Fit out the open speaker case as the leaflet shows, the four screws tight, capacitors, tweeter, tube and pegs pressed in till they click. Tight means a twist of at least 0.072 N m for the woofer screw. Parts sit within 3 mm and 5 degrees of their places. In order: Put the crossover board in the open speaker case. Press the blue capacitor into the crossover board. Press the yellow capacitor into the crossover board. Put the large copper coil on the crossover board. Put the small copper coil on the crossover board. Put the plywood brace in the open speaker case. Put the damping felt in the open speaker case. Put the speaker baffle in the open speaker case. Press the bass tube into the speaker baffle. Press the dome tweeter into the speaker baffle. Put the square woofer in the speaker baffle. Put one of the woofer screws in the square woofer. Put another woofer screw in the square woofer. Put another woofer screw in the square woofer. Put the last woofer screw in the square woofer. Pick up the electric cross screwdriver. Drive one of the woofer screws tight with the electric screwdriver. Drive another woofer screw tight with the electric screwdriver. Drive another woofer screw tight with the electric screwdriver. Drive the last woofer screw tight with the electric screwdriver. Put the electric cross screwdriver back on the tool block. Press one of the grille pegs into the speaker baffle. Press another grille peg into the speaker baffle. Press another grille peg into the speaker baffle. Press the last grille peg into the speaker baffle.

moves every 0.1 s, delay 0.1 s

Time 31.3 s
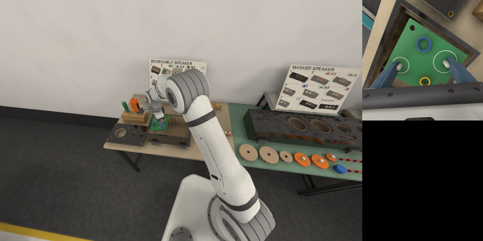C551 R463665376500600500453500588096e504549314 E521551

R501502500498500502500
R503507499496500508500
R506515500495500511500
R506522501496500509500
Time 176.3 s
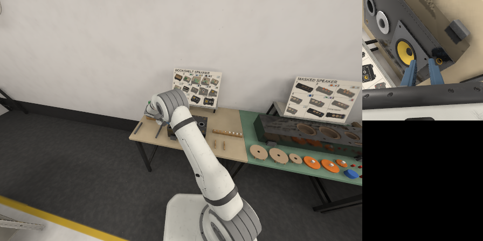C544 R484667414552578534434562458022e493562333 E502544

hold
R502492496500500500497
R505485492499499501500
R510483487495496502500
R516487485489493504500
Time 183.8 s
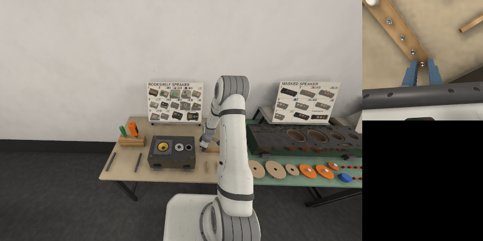C544 R544698374500600500448500415019e542552340 E502544

hold
hold
hold
hold
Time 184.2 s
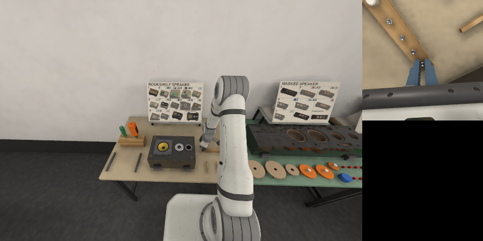C544 R544698374500600500448500415008e542552340 E502544

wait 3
R500490499
R500478499
R498461500
R494451500
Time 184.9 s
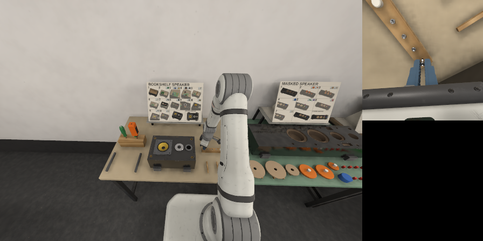C544 R543690373500600500448500415008e542546335 E502544

R485447500
R475449499
R463457500
R454465501
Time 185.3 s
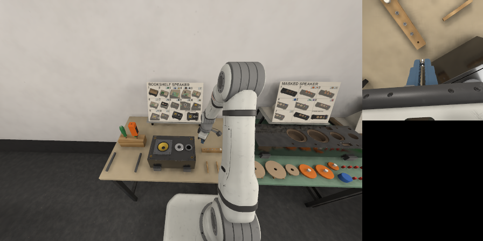C544 R534670374500600500448500415008e536534321 E502544

R447476501
R443483501
R441489501
R441492502
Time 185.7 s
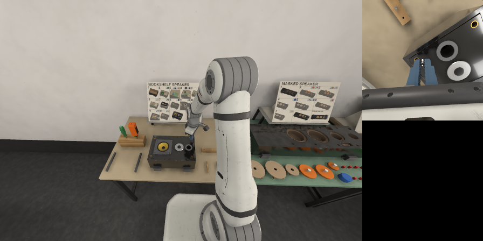C544 R512662374501600500448500415008e526531316 E502544

R441495501
R441496501
R447499501
R456502501
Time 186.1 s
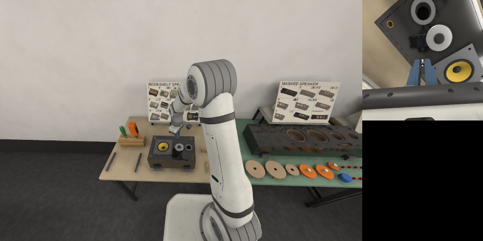C544 R489661375501600500448500415008e515534316 E502544

R472508500
R486512500
R496510500
hold
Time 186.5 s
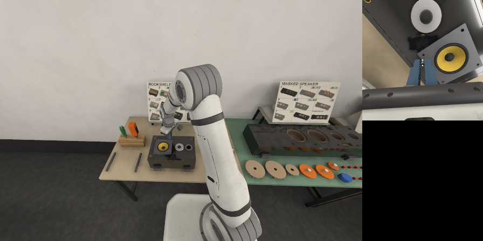C544 R481664375500600500448500415008e510537318 E502544

R500500500
hold
hold
R502505497
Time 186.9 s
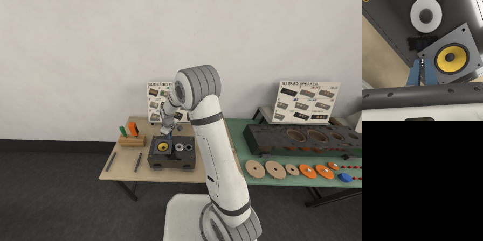C544 R481664375500600500448500415008e510537318 E502544

R504509495499500500500
R504511496
R502510499
hold
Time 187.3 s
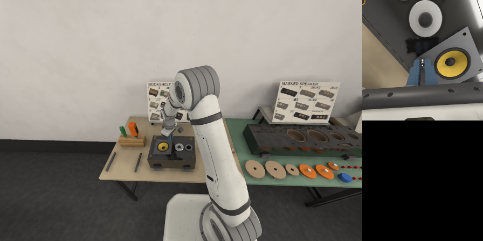C544 R483668373500600499448499415008e510538320 E502544

hold
hold
R500503500
R500505500500500500512
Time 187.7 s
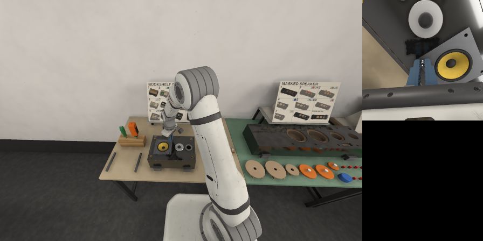C544 R483669373500600499448499415008e509539320 E502544

R500504500
hold
hold
hold
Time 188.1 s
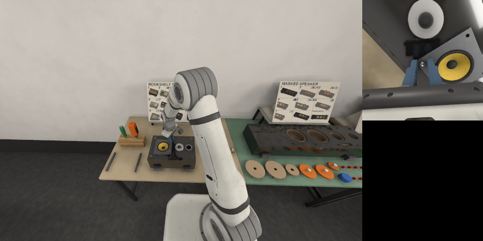C544 R483670373500600499448499415020e509539321 E502544

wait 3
R500491500
R501482500
R507476500
R516479499
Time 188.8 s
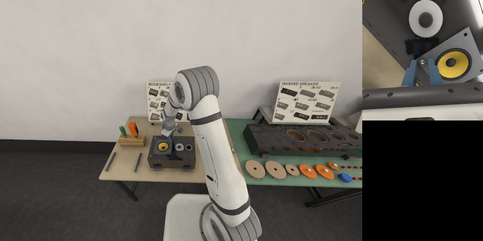C544 R483666374500600499448499415020e511536318 E502544

R530486500
R544494500
R552501500
R554505500
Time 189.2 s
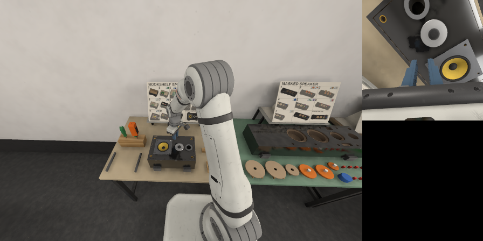C544 R499661374500600499448499415020e520532316 E502544

R554509499
R554510499501501500500
R555511500
R554511500
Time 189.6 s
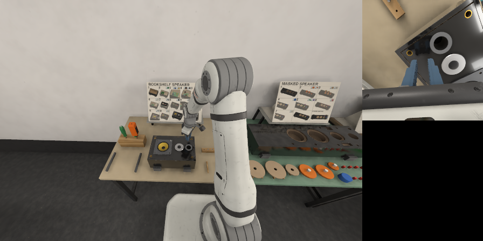C544 R518664373499600499447499415020e530532317 E502544

R553514500500500499500
R551519500
R548526500
R543532500
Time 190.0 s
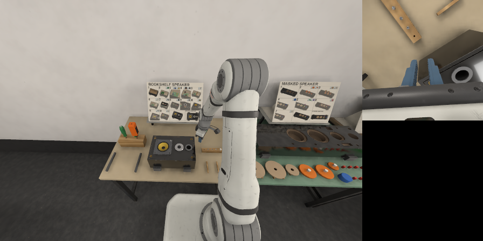C544 R539671373499600500447499415020e540535323 E502544

R532539501500501499500
R522542501
R511536500
R504527500
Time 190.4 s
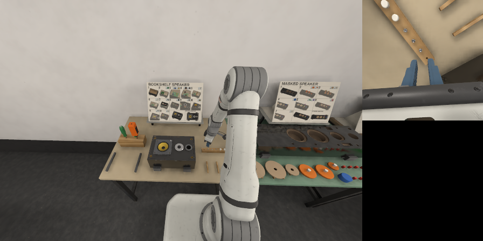C544 R551688373500600499447499415020e547545333 E502544

R500514500
hold
R500500500501500500500
hold
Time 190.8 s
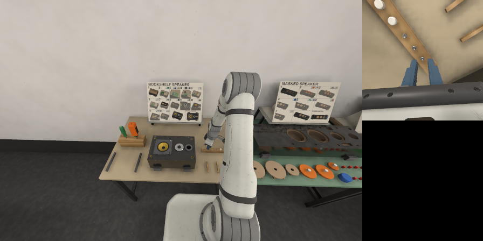C544 R551692373500600499447499415020e547548336 E502544

hold
hold
R500507500
R500514500
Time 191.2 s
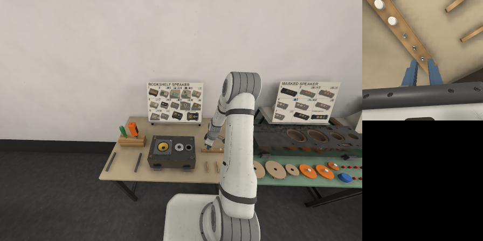C544 R551692373500600500447500415020e547548336 E502544

R500517500
R500514500
R500508500
hold
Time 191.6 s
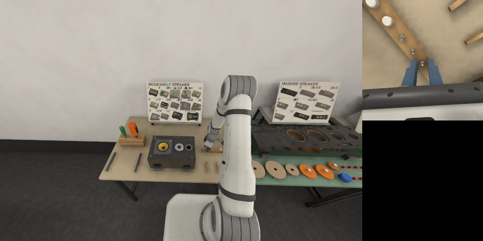C544 R551698373500600500447500415020e548552340 E502544

hold
R500500500500500500480
hold
hold
hold
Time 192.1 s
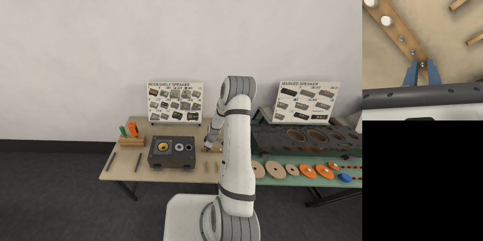C544 R551698373500600500447500415009e548552340 E502544

hold
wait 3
R500489500
R499477499
R498462499
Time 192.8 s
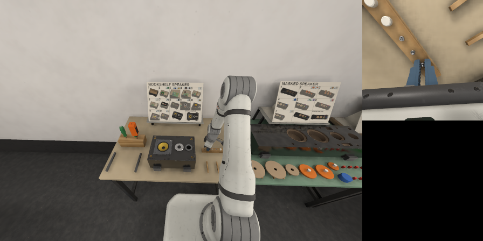C544 R551696373500600500447500415008e547549337 E502544

R494452498
R486447495
R476449491
R465457488
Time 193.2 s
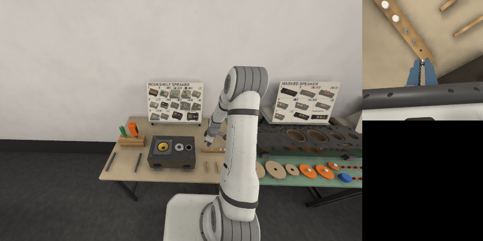C544 R547677372500600500447500415008e543536323 E502544

R456467486
R449477484
R446485482
R444491481
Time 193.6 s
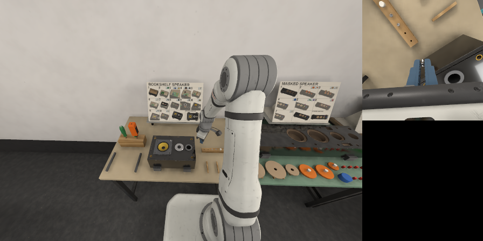C544 R529664367501600500447501416008e533528312 E502544

R444494481
R443495482
R443495482
R443496482
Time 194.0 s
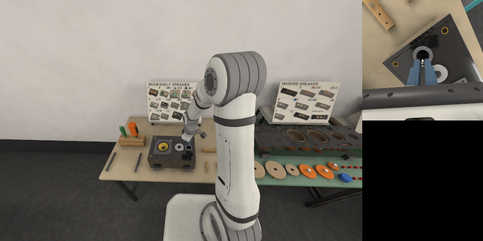C544 R507662359501600500447501416008e522527307 E502544

R444497482
R450500483
R458504486
R472510492
